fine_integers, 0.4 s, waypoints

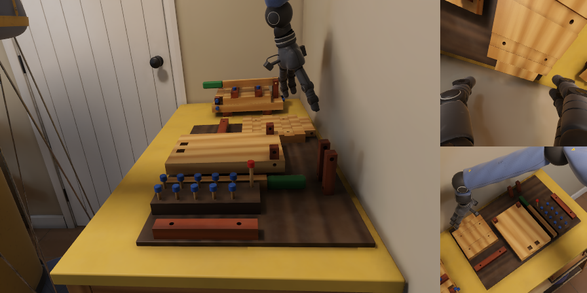R 1000 -100 140, 30 5 -95, -5 100 3, 152, tips 0 -89 177, 15 88 178, -15 87 178. Base. Camera 605 -980 394, 12 91 -40, 98 -17 -8
100029,-9957,13950,-654,28322,574,15230,0,-8880,17672,1517,8754,17816,-1517,8742,17772,0,0,0

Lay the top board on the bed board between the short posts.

102819,-8349,7379,4510,26343,-518,15179,0,-8908,17673,1517,8804,17799,-1517,8780,17759,1,2,-2
